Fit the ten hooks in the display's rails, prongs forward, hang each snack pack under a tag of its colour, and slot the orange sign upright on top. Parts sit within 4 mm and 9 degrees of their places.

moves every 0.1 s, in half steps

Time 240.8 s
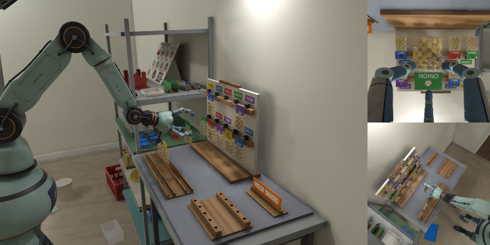C518 R501598541586537536484453587074t500462647i532519646m449530647e405502503

R578428490500498500500
R579432492500498500500
R584434495
R584440498
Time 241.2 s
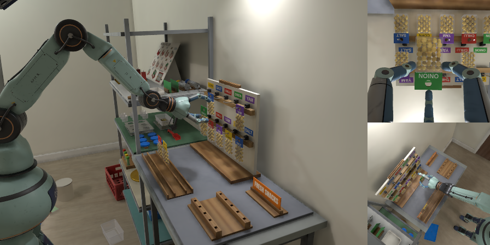C518 R519583540585538537483454587074t500462647i532519646m449530647e405501498

R577454503
R572468509
R559484515
R545494515
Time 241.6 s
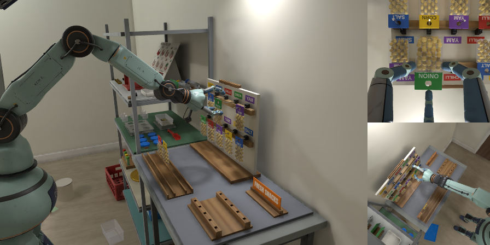C518 R534578542585538537483454587074t500462647i532519646m449530647e410506498

R524498510
hold
hold
hold
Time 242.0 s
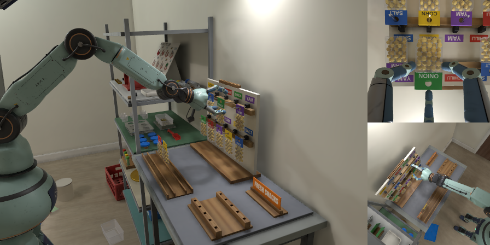C518 R535577543585538537483454587074t500462647i532519646m449530647e412508499

R508502504499500498500
R514506510
R517508510497502499500
R517506510
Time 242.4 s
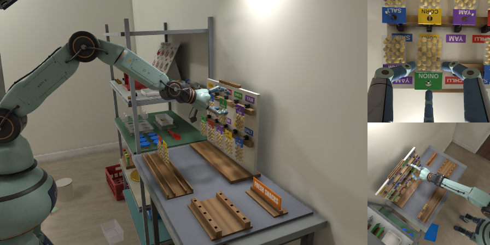C518 R538578544586537535483455588074t500462647i532519646m449530647e414510500

R516508509
R517510508
R519506506
R519504506
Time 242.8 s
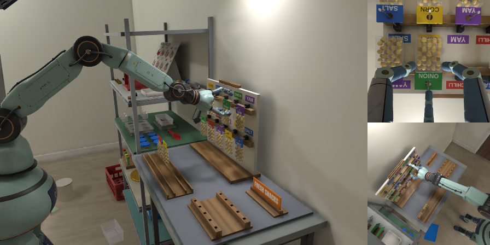C518 R542580546586537535484455588074t500462647i532519646m449530647e417514501

R517504508
R513508508
R508506504
hold
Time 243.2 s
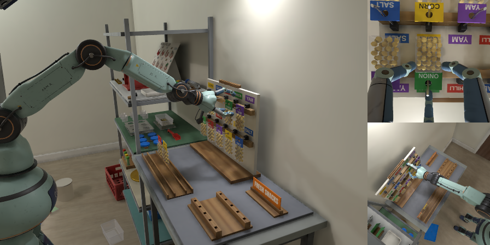C518 R545581547586537535484455588074t500462647i532519646m449530647e418517502

hold
hold
Rt500483499i513508500
Rt500478499i514508500
Rt500478498i515509500
